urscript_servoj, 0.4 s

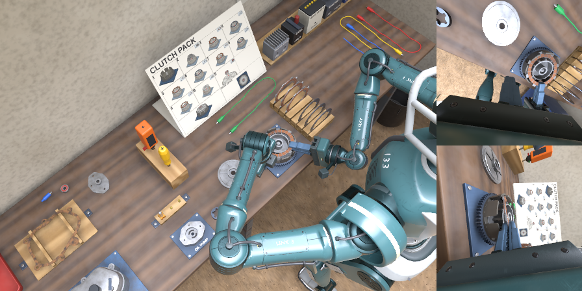R joints 76 7 -128 122 -14 -95 28, 380 48 76, 88 37 -31, 29 11 95, 3. L joints 99 59 -103 121 98 -74 78, 382 192 145, -2 -20 -98, 32 -93 18, 0. Torso joints 406. Base. Camera 82 597 1328, 34 -27 -90, -68 -74 -4
servoj([1.3272, 0.1307, -2.2424, 2.1235, -0.2391, -1.6529, 0.4831]) # right
rq_move(249) # right
servoj([1.7262, 1.0263, -1.7957, 2.1034, 1.7144, -1.2897, 1.3668]) # left
rq_move(255) # left
set_torso([0.406])
set_base([0.000, 0.000, 0.0000])

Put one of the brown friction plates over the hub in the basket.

servoj([1.3209, 0.1296, -2.2448, 2.1130, -0.2423, -1.6500, 0.4852]) # right
rq_move(255) # right
rq_move(254) # left
